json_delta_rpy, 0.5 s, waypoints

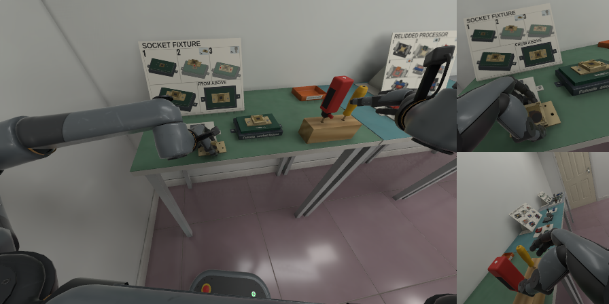R 521 -336 210, 86 25 -44, 28 -96 0, 64, tips 17 6 124, 27 87 125, 6 87 124, -16 87 121. L 519 91 20, 26 -40 -88, -92 -37 -10, 30, tips 17 -12 123, 26 -72 125, 6 -44 69, -13 -40 61. Base. Camera 129 5 402, 69 5 -73, 7 -100 0

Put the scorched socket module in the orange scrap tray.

{"right": {"position": {"x": 0.6, "y": 0.4, "z": -0.2}, "thumb": {"thumb_x": -0.1, "thumb_y": 0.1, "thumb_z": 0.0}, "index": {"index_x": 0.0, "index_y": -0.1, "index_z": 0.0}, "middle": {"middle_x": 0.0, "middle_y": 0.4, "middle_z": 0.0}, "ring": {"ring_x": 0.2, "ring_y": 0.2, "ring_z": 0.0}}, "left": {"position": {"x": 0.8, "y": 0.8, "z": 21.3}, "rotation": {"roll": 0.2, "pitch": -0.2, "yaw": 0.0}, "grip": 0.15, "thumb": {"thumb_x": 2.0, "thumb_y": -20.4, "thumb_z": -3.1}, "index": {"index_x": -2.0, "index_y": 17.7, "index_z": -4.8}, "middle": {"middle_x": 0.0, "middle_y": 0.0, "middle_z": -5.4}, "ring": {"ring_x": 0.0, "ring_y": -1.0, "ring_z": -3.9}}}
